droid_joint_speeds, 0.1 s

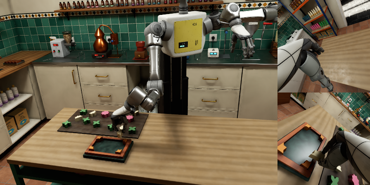R joints 28 14 36 75 -42 -105 83, 490 -631 925, -1 1 -100, -56 -83 -1, 6, tips 16 35 134, 18 65 135, 7 49 67, -11 46 60. L joints 89 49 -67 132 64 -97 98, 565 46 1263, 0 0 -100, -100 0 0, 104, tips 9 10 133, 25 -112 135, 6 -113 135, -11 -113 131. Torso joints 856. Base. Camera 1588 -875 1631, -87 29 -40, 34 94 -7

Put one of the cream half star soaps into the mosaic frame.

[0.45, 0.23, -0.04, -0.97, -0.01, 0.14, 0.48, 1.00, 0.000, 0.000, 0.000, 0.000, 0.000, 0.000, 0.000, 0.000, 0.000, 0.000, 0.000, 0.000, 0.00, 0.00, 0.00, 0.01, 0.00, -0.01, 0.01, 0.00, 0.000, 0.000, 0.000, 0.000, 0.000, 0.000, 0.000, 0.000, 0.000, 0.000, 0.000, 0.000, 0.000, 0.000, 0.000, 0.00]
